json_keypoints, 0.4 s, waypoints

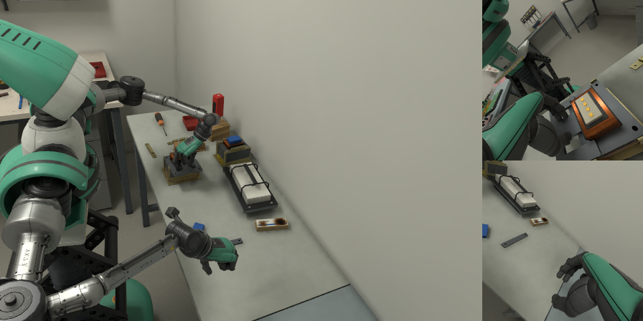R 411 -317 191, 0 0 -100, 95 30 0, 30, tips 15 25 124, 24 69 126, 6 70 125, -10 40 66, -22 39 59. L 413 266 94, 0 -4 -100, 98 20 -1, 24, tips 14 -29 123, 22 -67 125, 6 -70 125, -10 -43 56, -22 -42 51. Base. Camera 244 -912 1005, 26 76 -59, 96 -26 8
{"right": {"points": [411.1, -317.5, 311.1, 387.0, -324.5, 191.1, 434.4, -309.5, 191.0], "thumb": [15.2, 24.6, 124.4], "index": [24.0, 69.1, 125.6], "middle": [6.3, 69.5, 125.3], "ring": [-10.1, 40.1, 65.8], "little": [-21.8, 39.5, 59.0]}, "left": {"points": [413.2, 271.5, 214.2, 434.8, 271.0, 94.2, 391.8, 262.0, 94.5], "thumb": [13.9, -29.4, 123.2], "index": [22.5, -66.7, 124.7], "middle": [5.9, -69.9, 125.3], "ring": [-9.9, -43.0, 56.0], "little": [-21.8, -41.5, 51.2]}, "base": [0.0, 0.0, 0.000]}

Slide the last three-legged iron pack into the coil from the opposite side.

{"right": {"points": [410.9, -317.9, 311.0, 386.7, -324.8, 191.1, 434.3, -309.8, 191.0], "thumb": [15.2, 25.0, 124.7], "middle": [6.3, 68.9, 125.2], "ring": [-10.2, 40.2, 65.8], "little": [-21.6, 39.5, 59.1]}, "left": {"points": [412.0, 278.8, 215.3, 425.6, 280.6, 95.2, 397.2, 274.6, 95.4], "thumb": [19.1, -60.4, 109.5], "index": [21.1, -51.8, 119.7], "middle": [5.3, -53.2, 118.1], "ring": [-10.0, -43.2, 55.8], "little": [-21.1, -40.7, 51.8]}, "base": [-0.1, -0.1, 0.000]}
